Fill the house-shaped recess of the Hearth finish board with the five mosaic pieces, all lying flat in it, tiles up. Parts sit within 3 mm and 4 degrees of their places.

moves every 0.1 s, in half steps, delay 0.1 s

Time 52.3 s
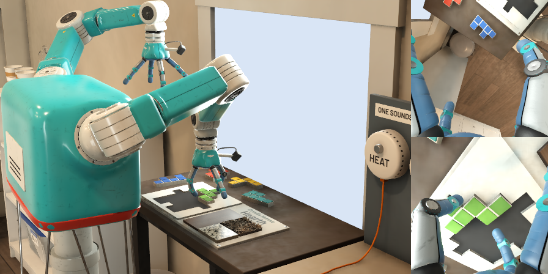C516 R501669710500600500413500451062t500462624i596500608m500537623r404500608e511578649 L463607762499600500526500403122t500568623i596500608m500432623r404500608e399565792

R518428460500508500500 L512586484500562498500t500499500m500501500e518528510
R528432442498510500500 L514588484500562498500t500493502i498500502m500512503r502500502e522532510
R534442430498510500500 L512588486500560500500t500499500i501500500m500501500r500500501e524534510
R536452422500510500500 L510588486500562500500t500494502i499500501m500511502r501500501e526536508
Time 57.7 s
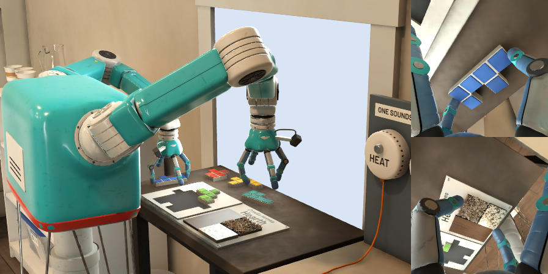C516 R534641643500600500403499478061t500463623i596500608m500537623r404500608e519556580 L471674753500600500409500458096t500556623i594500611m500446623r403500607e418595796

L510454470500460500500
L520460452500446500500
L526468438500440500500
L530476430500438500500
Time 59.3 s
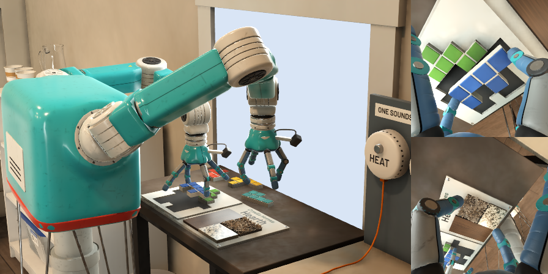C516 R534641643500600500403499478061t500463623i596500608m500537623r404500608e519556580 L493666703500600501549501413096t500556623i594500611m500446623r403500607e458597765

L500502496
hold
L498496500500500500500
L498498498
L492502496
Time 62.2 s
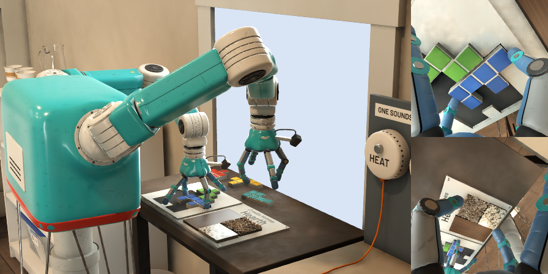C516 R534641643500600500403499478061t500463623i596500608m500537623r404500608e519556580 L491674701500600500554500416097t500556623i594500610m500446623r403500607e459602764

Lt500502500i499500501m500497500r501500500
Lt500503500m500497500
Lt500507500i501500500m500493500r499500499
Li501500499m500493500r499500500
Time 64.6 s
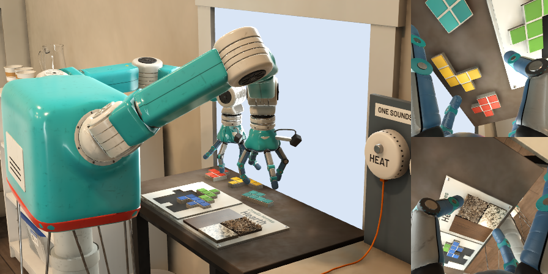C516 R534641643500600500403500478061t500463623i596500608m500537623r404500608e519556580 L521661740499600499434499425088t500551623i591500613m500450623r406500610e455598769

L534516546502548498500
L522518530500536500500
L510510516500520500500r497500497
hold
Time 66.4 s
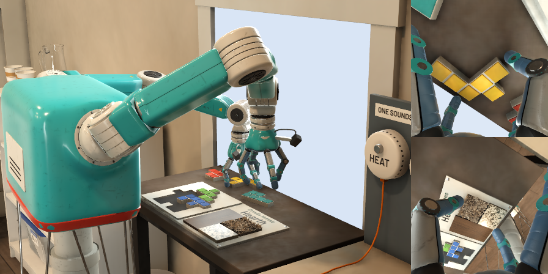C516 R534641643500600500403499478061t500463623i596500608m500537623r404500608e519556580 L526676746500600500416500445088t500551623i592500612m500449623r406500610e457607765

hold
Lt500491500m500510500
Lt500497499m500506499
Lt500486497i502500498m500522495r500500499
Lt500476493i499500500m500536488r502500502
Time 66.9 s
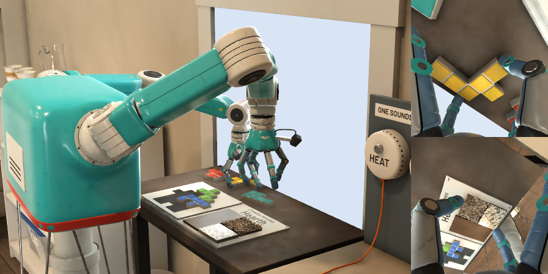C516 R534641643500600500403499478061t500463623i596500608m500537623r404500608e519556580 L526676746500600500416500445073t500543623i592500612m500457623r406500611e457607765

Lt500472492i497500502m500539485r504500503
Lt500471491i496500503m500540484r505500503
Lt500471491r505500503
Li499500501r506500504
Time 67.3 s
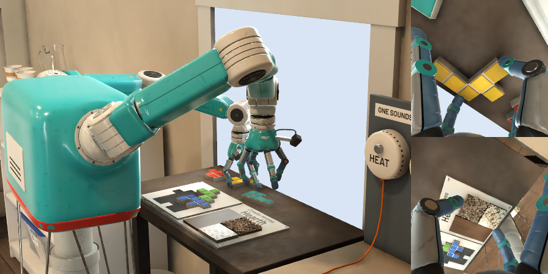C516 R534641643500600500403499478061t500463623i596500608m500537623r404500608e519556580 L526676746500600500416500445071t500542623i585500617m500458623r413500616e457607765

Lr506500503
hold
Li505500496r494500496
Li505500496r487500490
Li505500496r487500490
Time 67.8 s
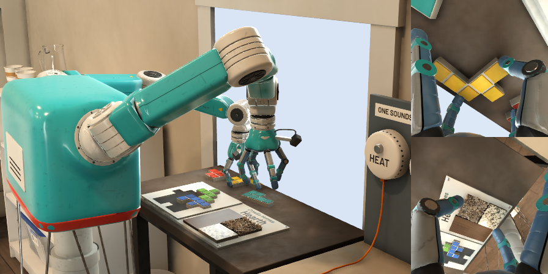C516 R534641643500600500403499478061t500463623i596500608m500537623r404500608e519556580 L526676746500600501416500445070t500542623i586500617m500458623r413500616e457607765

Li505500496r489500490
Lr495500495
Li505500496r498500499
Li505500496r501500501
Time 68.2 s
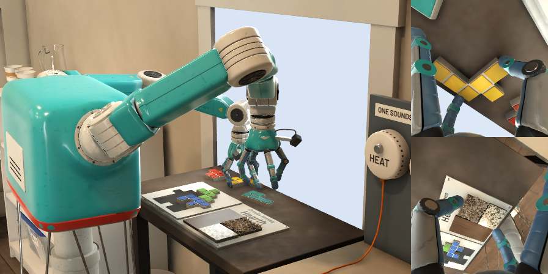C516 R534641643500600500403499478061t500463623i596500608m500537623r404500608e519556580 L526676746500600500416500445070t500542623i587500616m500458623r401500606e457607765

Li505500496
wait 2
L498482500
L496468498
L482454488
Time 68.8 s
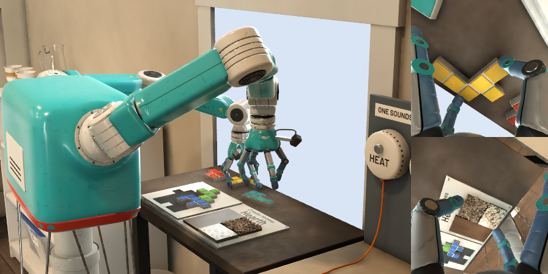C516 R534641643500600500403499478061t500463623i596500608m500537623r404500608e519556580 L526674746500600500416500445070t500542623i590500614m500458623r402500607e457605766

L462448478498500500500
L440452466
L422466454
L414476450
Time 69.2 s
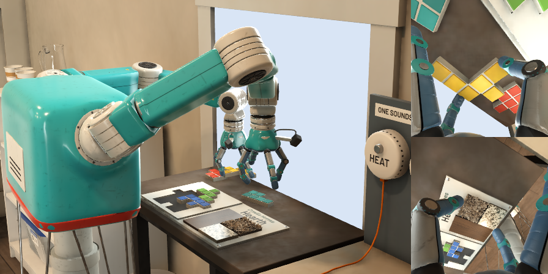C516 R534641643499600500403499478061t500463623i596500608m500537623r404500608e519556580 L518666742500600500416500445070t500542623i590500614m500458623r402500607e453600772

L412484450
L410492448e474482524
Re500498500 L410498448
L416504452
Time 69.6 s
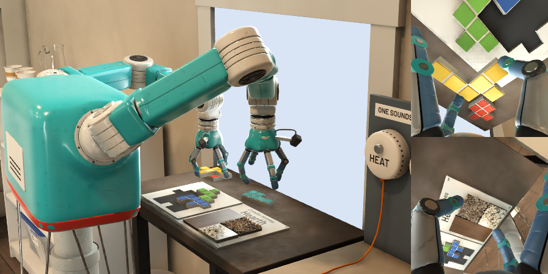C516 R534641643499600500403499478061t500463623i596500608m500537623r404500608e519556580 L499663731501600500416501445070t500542623i590500614m500458623r402500607e446596779

L424512458
L446514468
L462520478
L480512488
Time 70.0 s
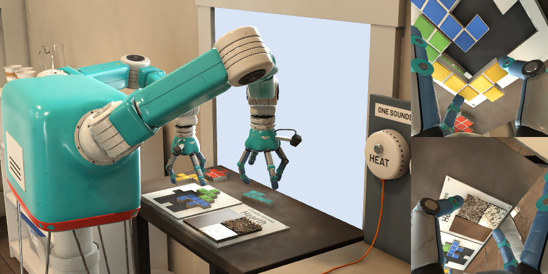C516 R534641643500600500403499478061t500463623i596500608m500537623r404500608e519556580 L482666721500600500416500445070t500542623i590500614m500458623r402500607e444598781

hold
hold
L500498498
L500502498500502500500e504496496
L500506500
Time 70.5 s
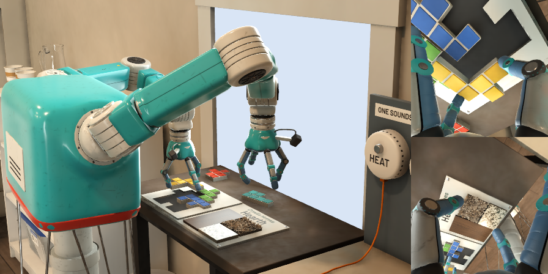C516 R534641643500600500403499478061t500463623i596500608m500537623r404500608e519556580 L481667720500600500416500445070t500542623i590500614m500458623r402500607e444599781

L502506500500502500500
L500508500500502500500
L500508500
L500506498
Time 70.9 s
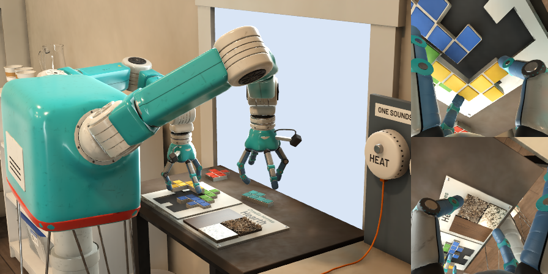C516 R534641643500600500403499478061t500463623i596500608m500537623r404500608e519556580 L481669721500600500416500446070t500542623i590500614m500458623r402500607e445599780

L498506498
L498508500
L498510500
L498508498
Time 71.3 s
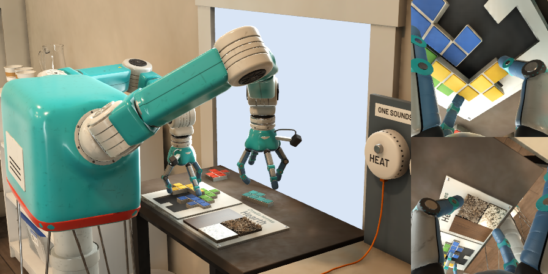C516 R534641643500600500403499478061t500463623i596500608m500537623r404500608e519556580 L482672721500600500415500447070t500542623i591500613m500458623r402500607e445600780

L498506498
L500504500
L500504500
L498502500
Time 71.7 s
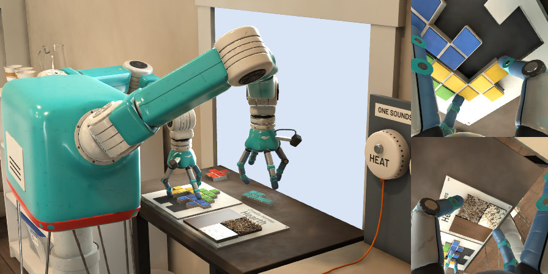C516 R534641643500600500403499478061t500463623i596500608m500537623r404500608e519556580 L482674720500600500415500447070t500542623i591500613m500458623r402500607e445602780

L498502500
L498502502
L498498500500500500500
hold
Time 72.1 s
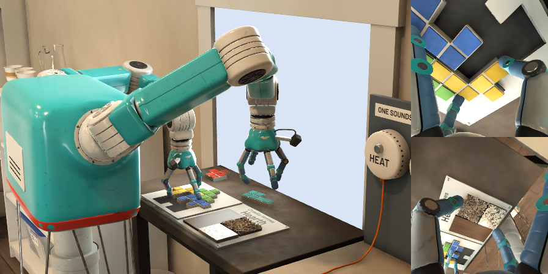C516 R534641643500600500403500478061t500463623i596500608m500537623r404500608e519556580 L482674720501600500416501446070t500542623i591500613m500458623r402500607e445602780

hold
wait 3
L498500500t500477494i504500497m500533489
L498502500t500491499i502500499m500513498
Lt500501500i499500500m500499500
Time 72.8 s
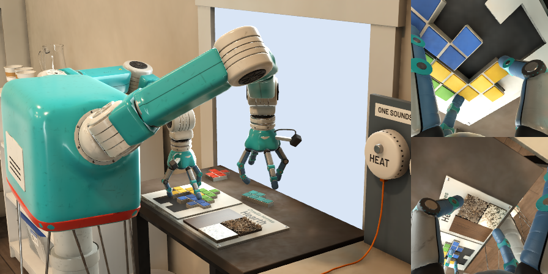C516 R534641643500600500403500478061t500463623i596500608m500537623r404500608e519556580 L482674720501600500415501447071t500542623i592500612m500458623r402500607e445602780

Lt500502500m500498500
Lt500503500i499500501m500497500
Lt500503500m500496501
Lt500506500m500492501
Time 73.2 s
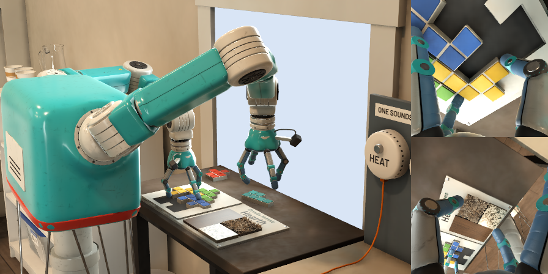C516 R534641643500600500403500478061t500463623i596500608m500537623r404500608e519556580 L482674720501600500415501447076t500546623i589500614m500457622r402500607e445602780

Li505500496m500490501r501500501
Lt500503500m500489500
Lm500490500
Li503500497m500492500r501500501
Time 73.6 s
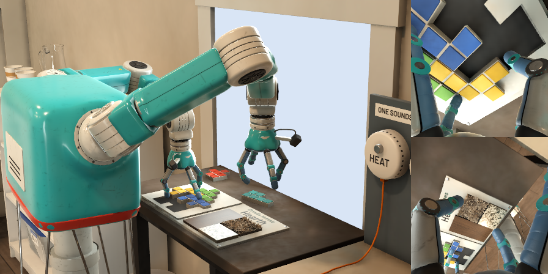C516 R534641643500600500403500478061t500463623i596500608m500537623r404500608e519556580 L482674720501600500416501447088t500551623i594500611m500450623r403500608e445602780

Lm500494500
Li502500498
hold
Li502500498m500498500
Lm500499501
Li502500498m500500501
L500498500t500498500i503500497m500503501
L500484502t500489500m500512500
L502468500t500490500
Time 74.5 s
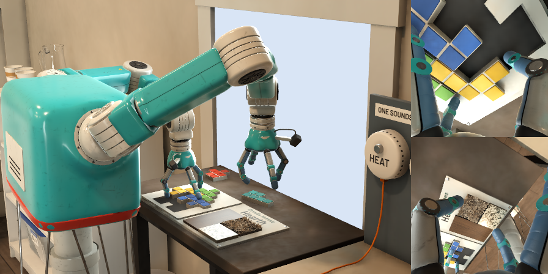C516 R534641643500600500403500478061t500463623i596500608m500537623r404500608e519556580 L482674721501600500416501447089t500550623i592500612m500447623r404500608e445601780

L518452496498498502500t500492500m500511500
L540444494498494502500t500496500m500505500
L570452494500492502500t500497500m500505500
L590466492500490502500t500494499i503500497m500509498r501500501
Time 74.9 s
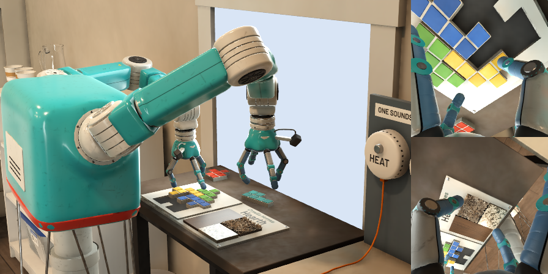C516 R534641643500600500403500478061t500463623i596500608m500537623r404500608e519556580 L488664720500600499417499444068t500540623i592500612m500459623r404500608e448596777

L602478490500490500500t500499500i504500496m500502500r500500501
L604486488500490498500i503500497
L604494488500490498500m500498501
L604502490502490498500
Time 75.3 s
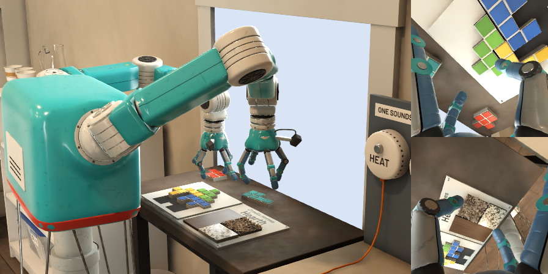C516 R534641643500600500403500478061t500463623i596500608m500537623r404500608e519556580 L508660718499600499421499439061t500537623i592500612m500463623r404500608e456597768

L598508490502490498500r499500499
L590512492502492498500r498500498
L568516494500492498500
L546520496500494498500
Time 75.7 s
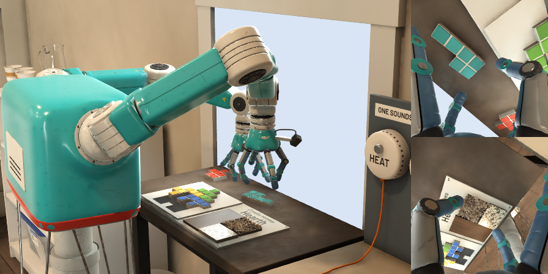C516 R534641643500600500403500478061t500463623i596500608m500537623r404500608e519556580 L529662716499600499426498433063t500538623i592500612m500462623r405500610e466600750

L522514498
L506504498
L500498500
hold
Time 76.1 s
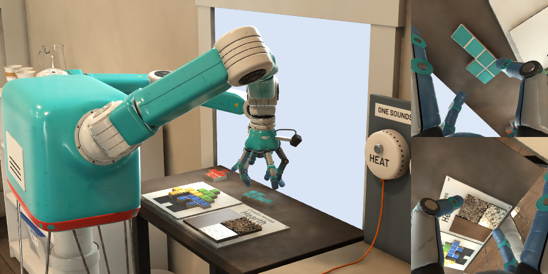C516 R534641643500600500403500478061t500463623i596500608m500537623r404500608e519556580 L536665715499600499427499431063t500538623i592500612m500462623r406500610e469603741

L498498500
L496504496502500500500
L494512494502500498500
L494524492
L494534496
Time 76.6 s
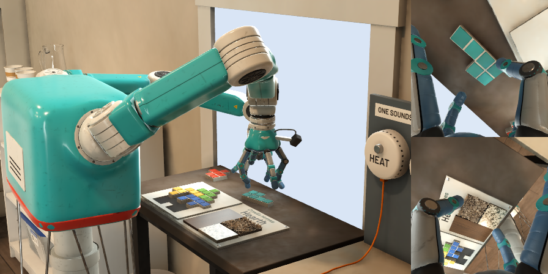C516 R534641643500600500403499478061t500463623i596500608m500537623r404500608e519556580 L535667715500600500427500431063t500538623i592500612m500462623r406500610e469604741

L496538496
L498532498
L498518500
L498504500
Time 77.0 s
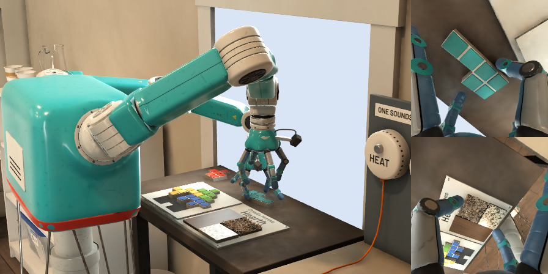C516 R534641643500600500403499478061t500463623i596500608m500537623r404500608e519556580 L535675714500600500427500431063t500538623i592500612m500462623r406500610e468608740

hold
hold
Lt500497500i505500496m500503500
Lt500489500m500512500
Lt500488500m500512500
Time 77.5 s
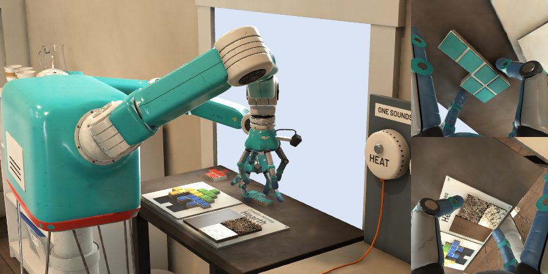C516 R534641643500600500403499478061t500463623i596500608m500537623r404500608e519556580 L535676714500600500427500431062t500538623i592500612m500462623r406500610e468609740

Lt500491500m500509500
Lt500496498i500500499m500509497r499500499
Lt500486494i498500502m500523490r501500501
Lt500477488i495500504m500534480r504500503
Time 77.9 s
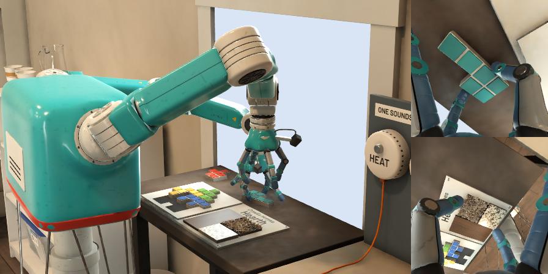C516 R534641643500600500403499478061t500463623i596500608m500537623r404500608e519556580 L535676714500600500427500431047t500530623i595500610m500470624r406500610e468609740

Lt500476488i494500505m500533481r506500504
Lt500473487i494500505m500535481r506500505
Li495500504r506500504
Li496500503r506500504
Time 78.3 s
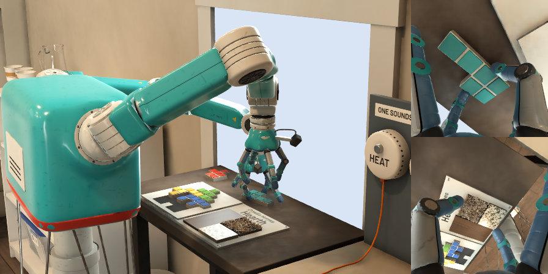C516 R534641643500600500403499478061t500463623i596500608m500537623r404500608e519556580 L535676714500600500427500431044t500529622i589500614m500471622r411500614e468609740

Lt500474488i497500502r506500504
Lr506500503
Li505500496r494500496
Li505500496r491500493
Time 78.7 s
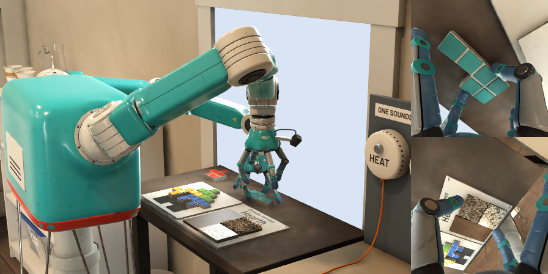C516 R534641643500600500403499478061t500463623i596500608m500537623r404500608e519556580 L535676714500600500427500431044t500529622i585500618m500471622r419500619e468609740

Li506500495r489500492
Li507500494r491500493
Li508500493r491500492
Li507500493
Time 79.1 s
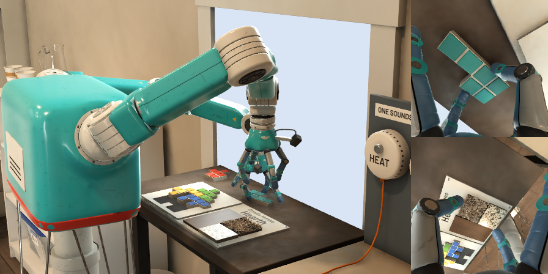C516 R534641643500600500403499478061t500463623i596500608m500537623r404500608e519556580 L535676714500600500427500431044t500529622i592500612m500471622r407500611e468609740

hold
hold
hold
hold
L498482500
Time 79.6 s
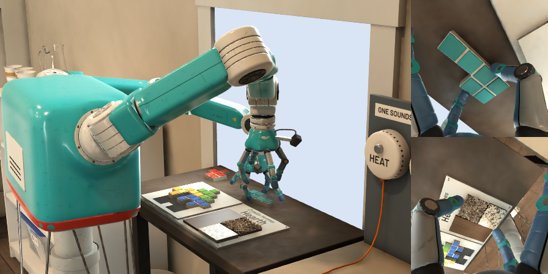C516 R534641643500600500403499478061t500463623i596500608m500537623r404500608e519556580 L535676714500600500427500431044t500529622i594500609m500471622r403500607e468609740

L496468498500496500500
L478456498500480500500
L454450496500462500500
L428456496500450500500
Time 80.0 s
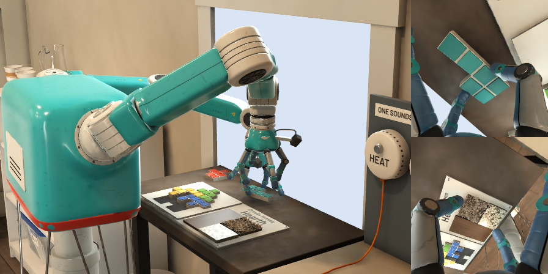C516 R535641643499600500403499478061t500463623i596500608m500537623r404500608e519556580 L532669714500600500435500424044t500529622i594500609m500471622r403500607e467603748

L406466494500444500500
L396476494500442500500
L396484494500440500500
L396490492500440500500
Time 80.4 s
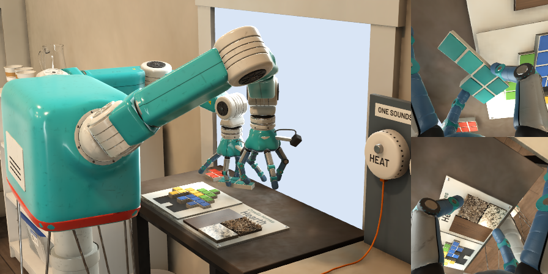C516 R534641643499600500403499478061t500463623i596500608m500537623r404500608e519556580 L515663713501600500466501406044t500529622i594500609m500471622r403500607e461598761

L396494492500440500500
L394498492498440502500
L396502494498440502500e470492536
L404506494500444500500
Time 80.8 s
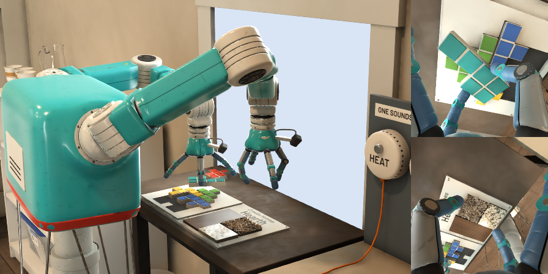C516 R534641643499600500403499478061t500463623i596500608m500537623r404500608e519556580 L489663712500600500516500401044t500529622i594500609m500471622r403500607e452595773

L414510492500450500500
L434516494500458502500
L454518498500470502500
L476510498500484500500
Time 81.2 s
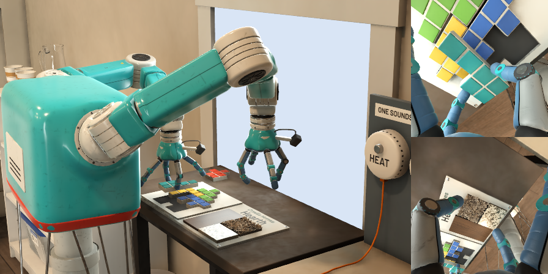C516 R534641643500600500403500478061t500463623i596500608m500537623r404500608e519556580 L473666711500600501549500413044t500529622i594500609m500471622r403500607e448597777

L492502498
hold
hold
hold
L498502502
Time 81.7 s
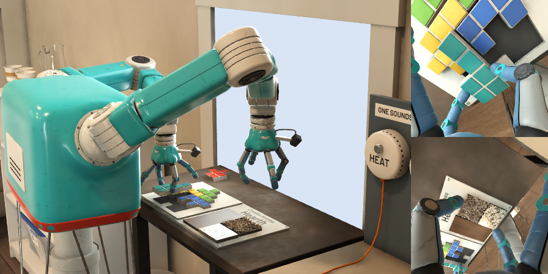C516 R534641643500600500403499478061t500463623i596500608m500537623r404500608e519556580 L471667711500600500552500415044t500529622i594500609m500471622r403500607e448597777

L498506502
L498508502
L498508502
L498508502
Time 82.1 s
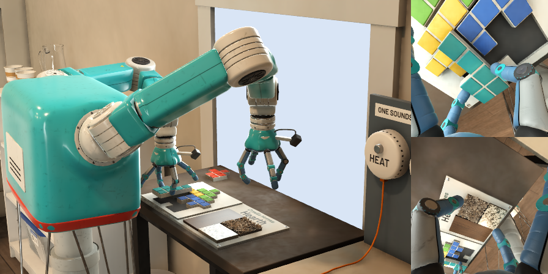C516 R534641643500600500403499478061t500463623i596500608m500537623r404500608e519556580 L471669711500600500552500415044t500529622i594500609m500471622r403500607e448598777

L498506500
L498506498
L498508498
L498510500
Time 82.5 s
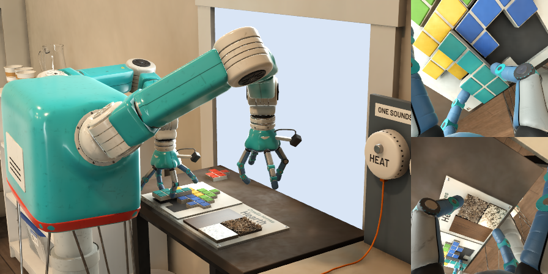C516 R534641643500600500403499478061t500463623i596500608m500537623r404500608e519556580 L471671711500600500552500415044t500529622i594500609m500471622r403500607e448600778

L498508500
L500506500
L500506498
L498504498
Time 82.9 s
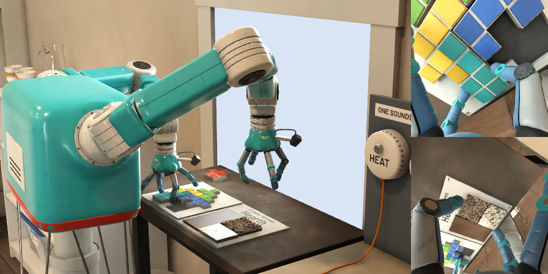C516 R534641643500600500403499478061t500463623i596500608m500537623r404500608e519556580 L471674711500600500552500415044t500529622i594500609m500471622r403500607e448602777

L498502500
hold
hold
L498500500
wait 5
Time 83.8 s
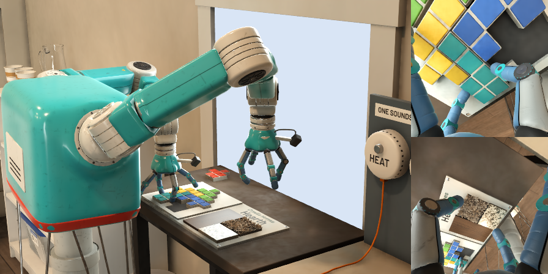C516 R534641643500600500403499478061t500463623i596500608m500537623r404500608e519556580 L471674711500600501552501415044t500529622i594500609m500471622r403500607e448602777

L498502502t500486495i502500499m500519493r499500499
Lt500499500i501500500m500501500r501500500
Lt500501500i499500500m500499500r499500500
Lt500502500i498500501m500497500r499500500
Lt500503499m500496500r499500499
Lt500505500i501500500m500493501
Lt500506500i502500499m500491501r501500500
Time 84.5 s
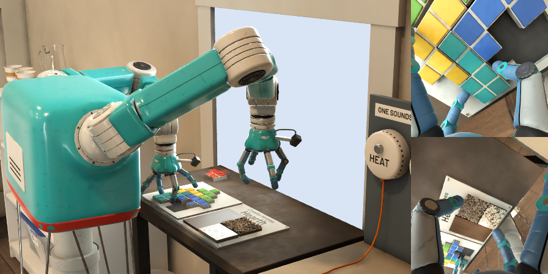C516 R534641643500600500403499478061t500463623i596500608m500537623r404500608e519556580 L471674711500600501552500415049t500533623i593500610m500470622r402500607e448602777

Lt500503501i502500499m500490502r498500498
Lm500489502
Lm500490502r497500497
Lm500490502
